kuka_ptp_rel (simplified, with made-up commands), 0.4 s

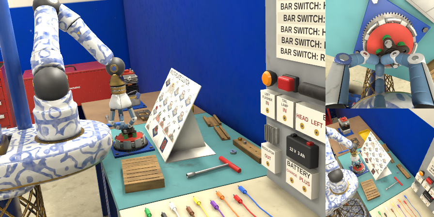R joints -92 42 -59 136 65 38 76, 299 204 881, 1 0 -100, -7 -100 0, 4, tips 0 -10 132, 9 5 132, -9 5 132. Torso joints 576. Base. Camera 104 -1188 1355, 24 93 -28, 96 -28 -9

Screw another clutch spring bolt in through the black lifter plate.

PTP_REL {A1 -4.45, A2 5.77, A3 -6.17, A4 0.08, A5 5.34, A6 6.38, A7 40.43}
GRIP(0.0)
